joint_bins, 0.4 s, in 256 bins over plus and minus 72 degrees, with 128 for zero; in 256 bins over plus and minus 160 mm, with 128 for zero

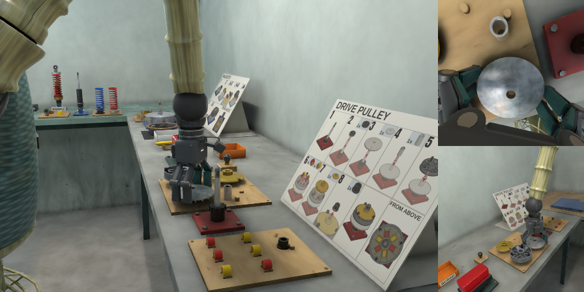R joints 143 1 20 129 -40 -20 106, 546 -81 827, 0 -1 -100, -79 -62 1, 110. Torso joints 561. Camera 122 -948 1186, 49 84 -23, 87 -50 0

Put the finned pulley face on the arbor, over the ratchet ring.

134 135 131 129 128 120 127 223 128
